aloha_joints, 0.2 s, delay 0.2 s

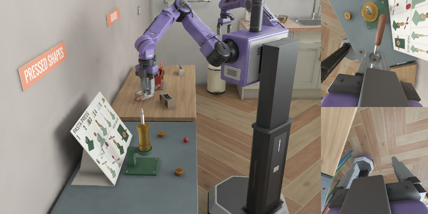R joints 132 9 -13 54 32 -93 12, 623 -388 377, 0 0 -100, 0 -100 0, 94. L joints 136 10 -92 113 72 -81 19, 145 620 345, 0 0 -100, 92 38 0, 29. Torso joints 803. Base. Camera -981 1351 873, 74 -53 -42, -59 -80 -4
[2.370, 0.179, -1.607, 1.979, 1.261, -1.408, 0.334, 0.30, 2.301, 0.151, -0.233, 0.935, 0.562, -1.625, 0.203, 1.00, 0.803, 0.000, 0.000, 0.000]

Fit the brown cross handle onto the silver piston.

[2.415, 0.472, -1.723, 1.705, 1.271, -1.472, 0.608, 0.01, 2.299, 0.153, -0.233, 0.931, 0.562, -1.626, 0.202, 1.00, 0.803, 0.000, 0.000, 0.000]
